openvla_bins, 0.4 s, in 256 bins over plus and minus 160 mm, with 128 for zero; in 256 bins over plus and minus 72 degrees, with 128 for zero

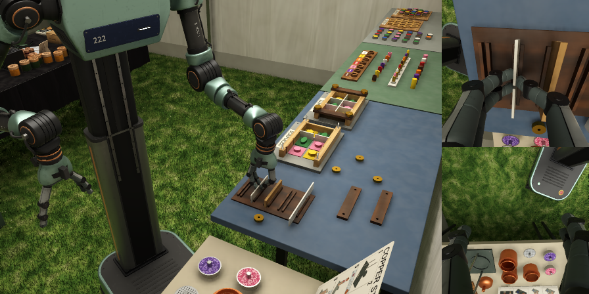R -412 152 1055, 4 83 55, 49 -50 72, 126, tips 0 -75 146, 12 74 147, -12 74 147. L 134 128 1341, -3 81 58, 85 33 -41, 0, tips 0 8 146, 12 -8 147, -12 -8 147. Base. Camera 881, -4 -84 -55

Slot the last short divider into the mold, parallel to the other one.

128 128 128 128 128 128 255 128 128 128 128 128 128 128 128 128 128 128 129 128 128 128 0 128 119 120 128 137 122 128 137 122 128 128 128
